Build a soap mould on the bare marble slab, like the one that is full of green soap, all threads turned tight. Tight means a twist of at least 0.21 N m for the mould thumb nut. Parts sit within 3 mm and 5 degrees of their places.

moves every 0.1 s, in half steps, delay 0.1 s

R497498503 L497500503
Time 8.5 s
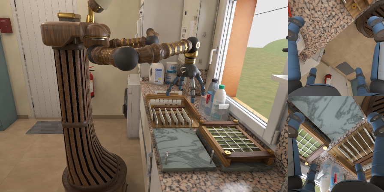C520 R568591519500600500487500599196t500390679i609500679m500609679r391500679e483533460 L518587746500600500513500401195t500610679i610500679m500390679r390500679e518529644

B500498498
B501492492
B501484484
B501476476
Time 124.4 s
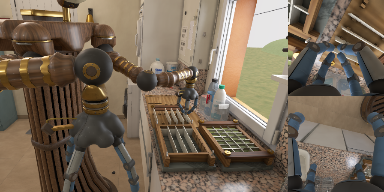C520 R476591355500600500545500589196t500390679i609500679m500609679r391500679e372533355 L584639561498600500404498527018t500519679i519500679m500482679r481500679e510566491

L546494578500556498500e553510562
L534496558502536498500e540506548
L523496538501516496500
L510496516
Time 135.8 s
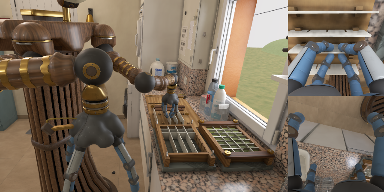C520 R476591355500600500545500589196t500390679i609500679m500609679r391500679e372533355 L556656576500600500576500435022t500521679i521500679m500480679r479500679e505567488

hold
hold
Lt500495500i495500500m500504500r504500500
hold
Lt500495500i495500500m500505500r505500500
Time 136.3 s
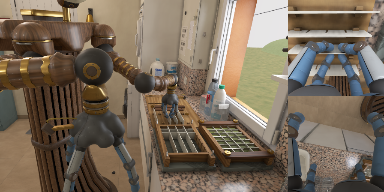C520 R476591355500600500545500589196t500390679i609500679m500609679r391500679e372533355 L555657576500600500576500435020t500520679i520500679m500480679r480500679e505568488

Lt500495500i495500500m500505500r505500500
Lt500495500i495500500m500505500r505500500
Lt500499500i494500500m500503500r501500500
Lt500497498i496500497m500505497r504500497
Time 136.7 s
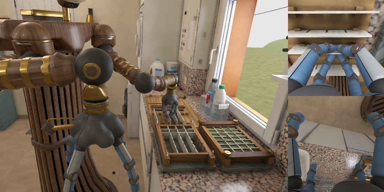C520 R476591355500600500545500589196t500390679i609500679m500609679r391500679e372533355 L556657576500600500576500435010t500514680i515500680m500485680r485500680e505568488

Lt500494496i492500494m501509494r509501494
L498490502i492499494m501509494r510501494
L498472502r508501496
L500452490500508500500
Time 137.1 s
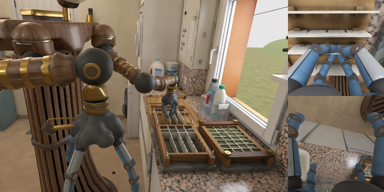C520 R476591355500600500545500589196t500390679i609500679m500609679r391500679e372533355 L555656576500600500576500435007t500513679i513501678m499487678r486500678e505567487

L498438466498526500500
L498432439500546502500m502507496r508502496e457466463
L500436418500560502500e437468451
L501444403500568500500e427474451
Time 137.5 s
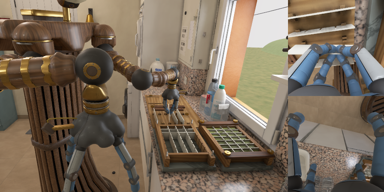C520 R476591355500600500545500589196t500390679i609500679m500609679r391500679e372533355 L555644569500600500562500422007t500513678i513501678m499487678r486499678e500561482

L499452398498572500500e426478455
L499460396498572500500e425482460
L501470395500570500500e426488465
L500476393500570502500i493498496r507503496e427492469
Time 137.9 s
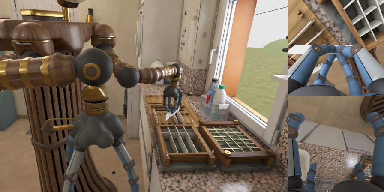C520 R476591355500600500545500589196t500390679i609500679m500609679r391500679e372533355 L555633546500600500514500401007t500513678i513501678m499487678r486499678e483556472

L499478389498570502500e433494474
L501482389498568500500e435492478
L503492388498566500500e443496482
L505506394498554500500e454504488
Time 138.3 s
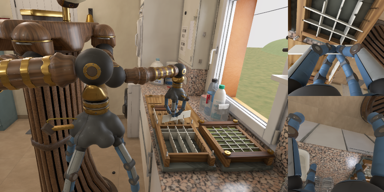C520 R476591355500600500545500589196t500390679i609500679m500609679r391500679e372533355 L555628521500600501462501408007t500513678i513500678m499487678r486500678e467554466

L507528404498538500500e470516495
L507540431498522500500e481524498
L505544466e494524501
L500534492498500498500e500516502
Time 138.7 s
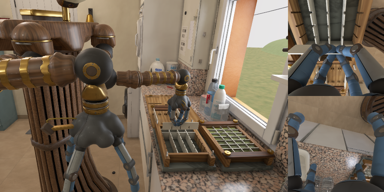C520 R476591355500600500545500589196t500390679i609500679m500609679r391500679e372533355 L556633500499600501435501424007t500513678i513500678m499487678r486500678e459557464

L500514500i493497496m503507496r507504496
hold
hold
hold
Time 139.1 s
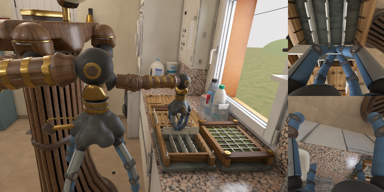C520 R476591355500600500545500589196t500390679i609500679m500609679r391500679e372533355 L557638499500600501435500424007t500513678i513500678m499487678r486500678e459559464

L497502503498498500500
L496504501
L496504501
L498504502
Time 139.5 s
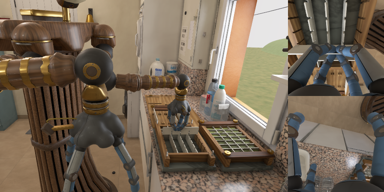C520 R476591355500600500545500589196t500390679i609500679m500609679r391500679e372533355 L556638498500600500435500424007t500513678i513500678m499487678r486500678e459559464

L499504504
L499506504
L498510502
L498514502
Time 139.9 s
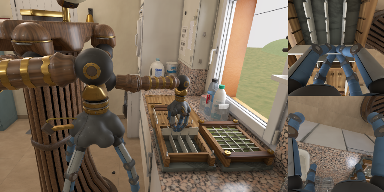C520 R476591355500600500545500589196t500390679i609500679m500609679r391500679e372533355 L556639498500600500435500424007t500513678i513500678m499487678r486500678e459560465

L498520502
L498526502
L498538502
L497544503
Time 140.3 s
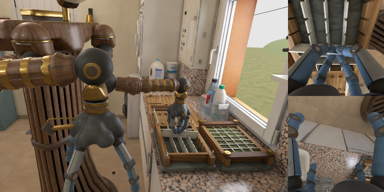C520 R476591355500600500545500589196t500390679i609500679m500609679r391500679e372533355 L557644498500600500435500424007t500512678i513500678m500486678r487499677e459562465

L497536505
L498522502
L498512502t499495497i493496496r506505497
Le506496501
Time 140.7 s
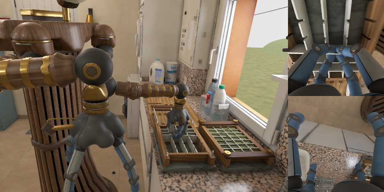C520 R476591355500600500545500589196t500390679i609500679m500609679r391500679e372533355 L556652498500600500435500424007t500513678i513500678m499486678r487499678e459567466

hold
hold
L498498502
hold
hold
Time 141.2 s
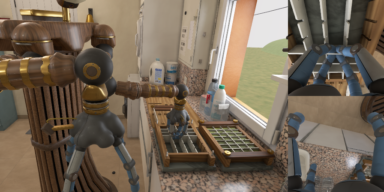C520 R476591355500600500545500589196t500390679i609500679m500609679r391500679e372533355 L556652498500600500435500424007t500513678i513500678m499486678r487499678e459566466

hold
Li494496497m503506497r505504497
Lt500498499i498498499m501502499r502502499
Lt500501500i501500500m500499500r499500500
Li501500500m500499500r499500500
L499500504t500502500i502500500m500498500r498501500
Lt500502500i503499500m501497500r497501500
Lt500503500i503499500r496501500
Li503499500m501496500
Li503499501r495501502
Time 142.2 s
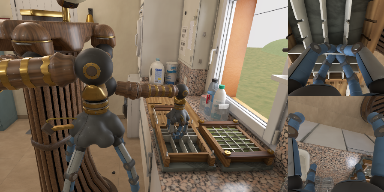C520 R476591355500600500545500589196t500390679i609500679m500609679r391500679e372533355 L556652498500600500435500424012t500516678i515501677m499485677r485498676e459566466

L498498502i504499501m501496501r495502502
L498496502i504498501m501496502r495502502
L499478504m501496502r495502502
L499456506r495502502
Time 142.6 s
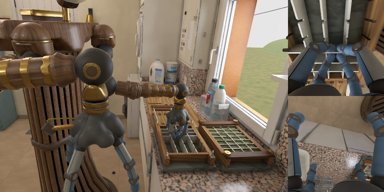C520 R476591355500600500545500589196t500390679i609500679m500609679r391500679e372533355 L556651498500600500435500424016t500517678i517500678m499482678r483499677e459566466

L506450536498516500500t500501500i501500501m500500501r499500501
L513456575500534500500m500501500r501500500e543490509
L519472602500550500500e559500515
L523486610500560500500i499501500r501500500e567512522
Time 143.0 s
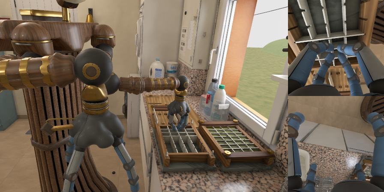C520 R476591355500600500545500589196t500390679i609500679m500609679r391500679e372533355 L558641508500600499423500436018t500518678i519499679m500481679r481500679e463563466

L521494612500566502500t500501500
L520494612502568500500
L520492614500570500500e572528535
L520492616500570500500e577526542
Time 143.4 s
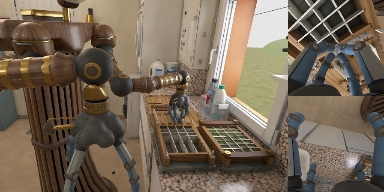C520 R476591355500600500545500589196t500390679i609500679m500609679r391500679e372533355 L563640532500600500402500481018t500519678i518500679m500481678r481500679e477567471

L522494614500568500500e579524548
L522494614502568500500e576528553
L522494614502568498500e575526557
L519494611500568498500e573522559
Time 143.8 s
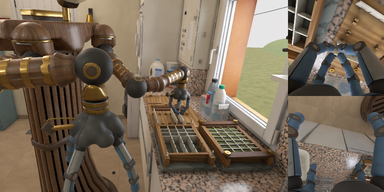C520 R476591355500600500545500589196t500390679i609500679m500609679r391500679e372533355 L569638557499600500405499532018t500519678i518500679m500481678r481500679e495572481

L516494599500558500500e564518557
L513496577500536500500
L510496551502518498500
L503498524
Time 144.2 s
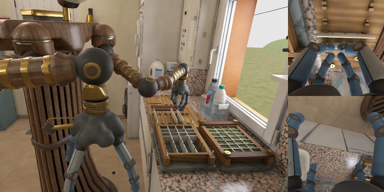C520 R476591355500600500545500589196t500390679i609500679m500609679r391500679e372533355 L572637576499600499423500564018t500519678i518500679m500481678r481500679e509576494

L497498507
hold
hold
L486516503t500502500i503500500m500498500r498500500
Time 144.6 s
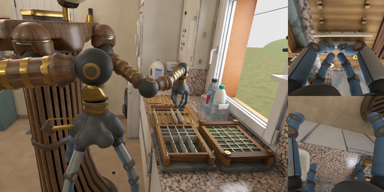C520 R476591355500600500545500589196t500390679i609500679m500609679r391500679e372533355 L573637577500600500424500565018t500519678i518500679m500481678r481500679e510577495

L476536503
L474554502
L478562501e481530496
L486556501e487522499
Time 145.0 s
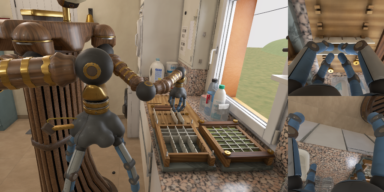C520 R476591355500600500545500589196t500390679i609500679m500609679r391500679e372533355 L568646577500600500424500565022t500521678i521500679m500479678r479500679e507581494

L494542501
L498532502
L499526504
L498516502
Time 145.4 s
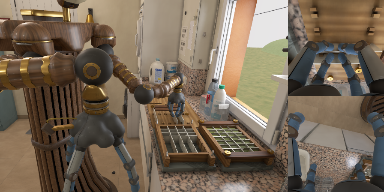C520 R476591355500600500545500589196t500390679i609500679m500609679r391500679e372533355 L567655577500600500424500565022t500521678i521500679m500479678r479500679e505586494

hold
hold
hold
Lt500496500i495500500m500504500r505500500
hold
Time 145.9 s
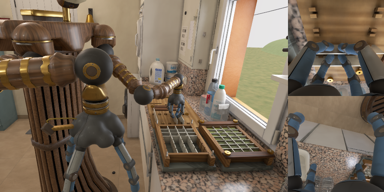C520 R476591355500600500545500589196t500390679i609500679m500609679r391500679e372533355 L567656577500600500424500565022t500521678i521500679m500479678r479500679e504587494

Lt500496500i495500500m500504500r505500500
Lt500496500i495500500m500505500r505500500
Lt500496500i495500500m500505500r505500500
Lt500496500i494500500m500505500r503500500
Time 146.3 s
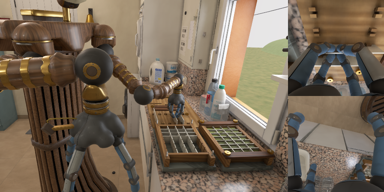C520 R476591355500600500545500589196t500390679i609500679m500609679r391500679e372533355 L567656577500600500424500565012t500516679i516500679m500484679r485500679e504587494

Lt500499500i498500499m500501499r502500499
Lt500497498i494500496m501505497r507501496
Lt500494496i491499494m501509494r511501494
hold
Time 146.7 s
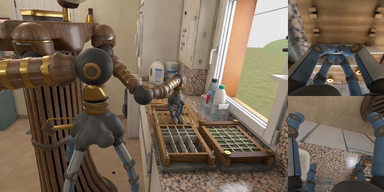C520 R476591355500600500545500589196t500390679i609500679m500609679r391500679e372533355 L567656577500600500424500565009t500514679i513501679m499486679r486499679e504587494

L500490502t500495497r509501495
L498474502
L500454490498490500500m501507496
L501438469500474500500e497452476
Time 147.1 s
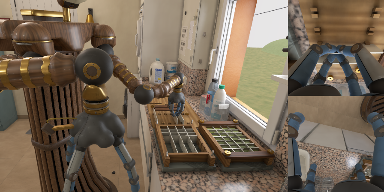C520 R476591355500600500545500589196t500390679i609500679m500609679r391500679e372533355 L567653577500600500423500564007t500514678i513501678m499487678r487499679e505586494

L503434442500458500500e480440459
L505438421500442500500e466440450
L503444407500432502500e455444449
L504450403500432502500e452450453
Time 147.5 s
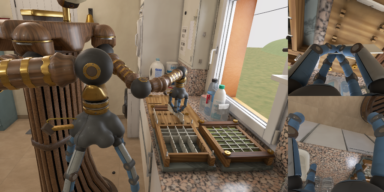C520 R476591355500600500545500589196t500390679i609500679m500609679r391500679e372533355 L568639562501600500405500532007t500514678i513501678m499487678r487499679e500574486

L506460400500436500500e449452456
L505470396500444500500i493497496r509502495
L504474392498446500500
L502476393498444500500
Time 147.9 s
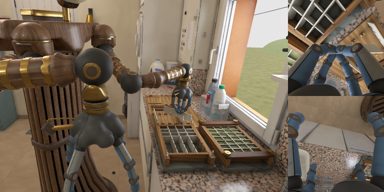C520 R476591355500600500545500589196t500390679i609500679m500609679r391500679e372533355 L569631539500600501401500487007t500513678i513501678m499487678r487499679e488564476

L502480393498444500500e453472474
L502488393500446500500e456474477
L502496393500450500500e461482482
L502504393498454500500e464492486
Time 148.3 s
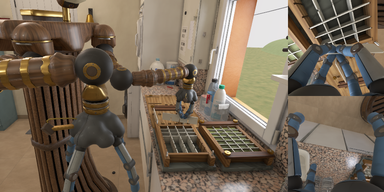C520 R476591355500600500545500589196t500390679i609500679m500609679r391500679e372533355 L569628515499600501415500448007t500513678i513500678m499487678r487499679e477559470

L501514395498460498500r509503495e469498489
L501528405498466498500e473506492
L500536430498476500500
L500540465498488500500
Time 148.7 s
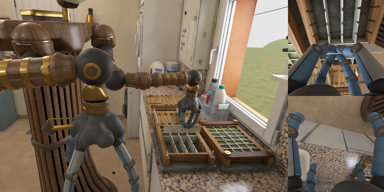C520 R476591355500600500545500589196t500390679i609500679m500609679r391500679e372533355 L570632493499600501433500426007t500514678i513501678m499487678r487500679e470558467

L500532490
hold
hold
L499498504500500498500
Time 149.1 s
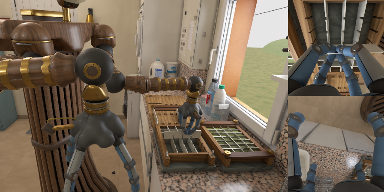C520 R476591355500600500545500589196t500390679i609500679m500609679r391500679e372533355 L570638489499600501435500424007t500514678i513501678m499487678r487500679e469561467

hold
L498498502
L498500502498500500500
L499504504498500502500
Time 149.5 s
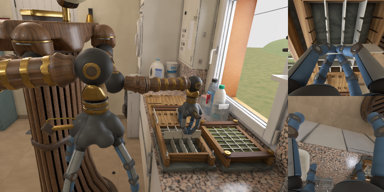C520 R476591355500600500545500589196t500390679i609500679m500609679r391500679e372533355 L570638489499600501435500424007t500514678i513501678m499487678r487500679e468561467

L501506504499502504500
L501506504i493497496m502506497r509504495
L499508504
L497510505
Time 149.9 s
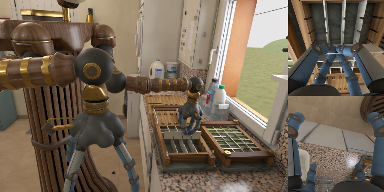C520 R476591355500600500545500589196t500390679i609500679m500609679r391500679e372533355 L570639489497600500434498425007t500514678i513500678m499487678r487500679e470562468

L498516502
L498524502
L499534504e507512505
L499542504e505518505
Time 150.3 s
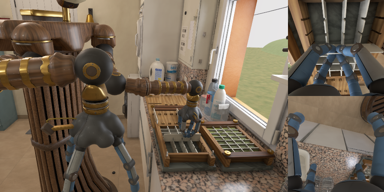C520 R476591355500600500545500589196t500390679i609500679m500609679r391500679e372533355 L570644489497600500434498424007t500514678i513501678m499487678r487500679e470564468

L498538502
L498530502
L498516502
hold
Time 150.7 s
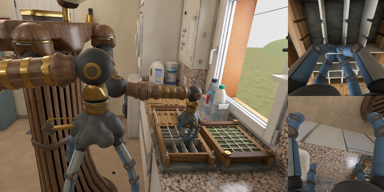C520 R476591355500600500545500589196t500390679i609500679m500609679r391500679e372533355 L570652489497600500434498424007t500514678i513501678m499487678r487500679e470568469

L499500504
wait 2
Lt500497498i497498498m501503498r505502497
L498498502t500499500i499500500m500501500r500501500
Lt500501500i501500500m500499500r499500500
Lt500502500i502500500m500498500r498500500
Lt500503500i502499500m500498500r498501500
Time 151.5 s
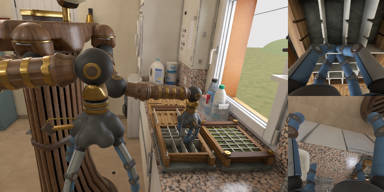C520 R476591355500600500545500589196t500390679i609500679m500609679r391500679e372533355 L570652489497600500434498424009t500515678i514501679m499485678r486499679e470568469

Lt500503500i503499500m500497500r497501500
Lr496501500
Lt500502500m501497500
Lt500502500i502500500r496501501
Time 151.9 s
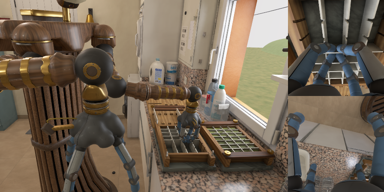C520 R476591355500600500545500589196t500390679i609500679m500609679r391500679e372533355 L570652489497600500435498424013t500517678i516501678m499484678r485499677e470568469

L498498502
L499484504t500502501m501497501r496502502
L499462504t500502501r496502502
L501450522500508500500t500500501m500500501
L507454560500522500500i501499500r499500500e524482505
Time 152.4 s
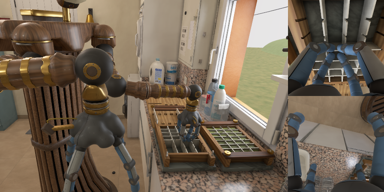C520 R476591355500600500545500589196t500390679i609500679m500609679r391500679e372533355 L570648490497600500435498424018t500519678i517501678m500481678r481500679e470566469

L515466593500536500500e538490512
L519482609500550500500i501499501m501500500r500499500e550504519
L518492617500560500500t500501500m500499500
L516494617500564498500
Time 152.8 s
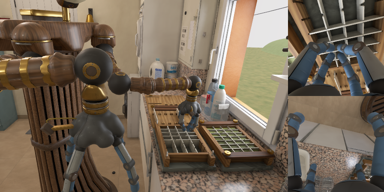C520 R476591355500600500545500589196t500390679i609500679m500609679r391500679e372533355 L573641507498600501417499444017t500518679i518500678m500482679r481500679e477564471

L516492617500562498500e559518532
L516492617500562500500e564516537
L516492617500562500500e565522543
L516494617500562500500e566522546
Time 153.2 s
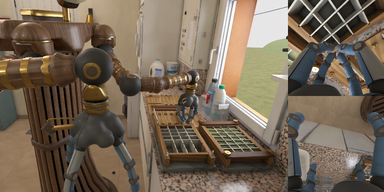C520 R476591355500600500545500589196t500390679i609500679m500609679r391500679e372533355 L577639532499600500401499488018t500519679i519500679m500481679r481500679e489568477

L516494617500562500500e567520550
L518494617500564498500e566520555
L518494615500562498500e565518559
L515494609500556500500e561516560
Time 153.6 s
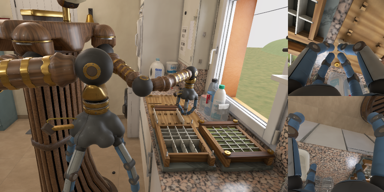C520 R476591355500600500545500589196t500390679i609500679m500609679r391500679e372533355 L581638557500600500406500535019t500519679i519500679m500481679r481500679e504572488

L513494593500544500500e551514554
L510496570500526498500e538508541
L504498544500512498500
L500498518
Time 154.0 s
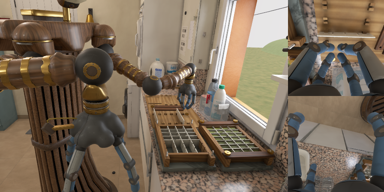C520 R476591355500600500545500589196t500390679i609500679m500609679r391500679e372533355 L585637577500600499423500563019t500519679i519500679m500481679r481500679e516575500

L499498504502500500500
hold
hold
L486518503t500502500i502500500m500498500r498500500
